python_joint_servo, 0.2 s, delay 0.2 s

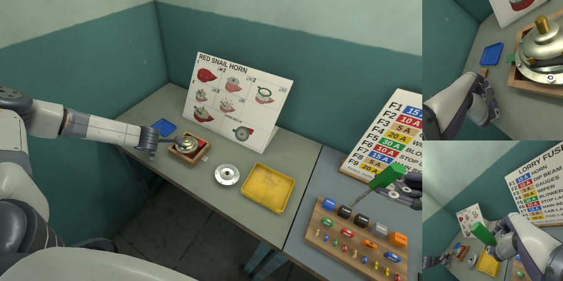R joints 55 87 -79 121 10 11 142, 475 -220 261, 8 95 -31, 100 -8 0, 11, tips 15 28 124, 15 64 125, 7 45 63, -10 43 56, -22 42 51. L joints 80 66 -122 101 31 -62 99, 489 462 0, -12 17 -98, -81 -58 0, 4, tips 17 -33 107, 19 -60 108, 7 -44 66, -10 -41 59, -22 -41 53. Torso joints 775. Base. Head 24 48. Camera 122 32 645, 61 27 -74, 41 -91 0
right.servo_j([0.965, 1.523, -1.380, 2.119, 0.170, 0.195, 2.477])
right.gripper.move(0.011)
right.move_thumb(0.015, 0.028, 0.124)
right.move_index(0.015, 0.064, 0.125)
right.move_middle(0.007, 0.045, 0.063)
right.move_ring(-0.010, 0.043, 0.056)
right.move_little(-0.022, 0.042, 0.051)
left.servo_j([1.404, 1.146, -2.135, 1.758, 0.536, -1.076, 1.726])
left.gripper.move(0.004)
left.move_thumb(0.017, -0.033, 0.107)
left.move_index(0.019, -0.060, 0.108)
left.move_middle(0.007, -0.044, 0.066)
left.move_ring(-0.010, -0.041, 0.059)
left.move_little(-0.022, -0.041, 0.053)
torso.move(0.775)
base.move(0.000, 0.000, 0.000)
head.move(0.420, 0.838)

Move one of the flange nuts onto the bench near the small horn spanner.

right.servo_j([0.964, 1.524, -1.380, 2.120, 0.173, 0.195, 2.475])
right.gripper.move(0.000)
right.move_thumb(0.016, 0.040, 0.120)
right.move_index(0.017, 0.052, 0.122)
right.move_little(-0.022, 0.042, 0.050)
left.servo_j([1.495, 1.274, -2.111, 1.851, 0.556, -0.937, 1.493])
left.move_index(0.019, -0.061, 0.108)
left.move_middle(0.006, -0.044, 0.073)
left.move_ring(-0.010, -0.041, 0.063)
left.move_little(-0.020, -0.039, 0.058)
head.move(0.418, 0.837)
